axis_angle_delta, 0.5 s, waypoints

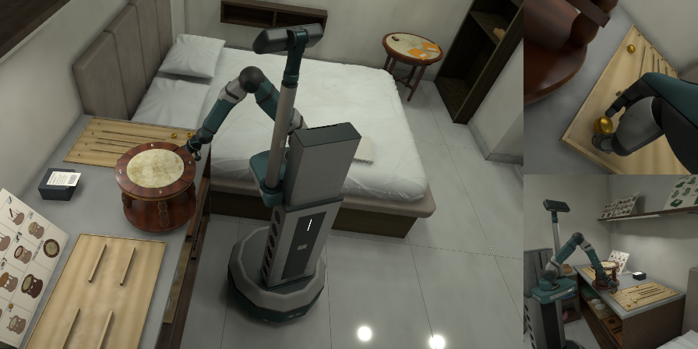R 294 475 805, 0 0 -100, 47 88 0, 17, tips 15 24 124, 16 69 125, 6 44 74. Base. Camera -960 663 2048, 63 -31 -71, -34 -93 11

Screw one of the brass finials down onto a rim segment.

position: 0.0 0.0 0.1; rotation: -0.42 -0.71 -0.57 0.1; gripper: 0.0; thumb: 0.0 1.1 -0.2; index: 0.0 -1.1 -0.2; middle: 0.0 0.0 -0.2
base: 0.0 0.0 0.0
